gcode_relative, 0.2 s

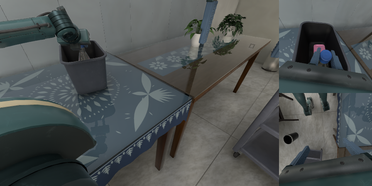R 408 82 346, 0 0 -100, 0 100 0, 110. L 390 661 234, 53 66 -53, 78 -63 0, 32. Camera 96 56 416, 61 52 -60, 65 -76 0

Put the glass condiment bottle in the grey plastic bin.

T2 G91 G1 X0.0 Y-0.2 Z0.9 A0.1 B-0.4 C0.0 S57.7
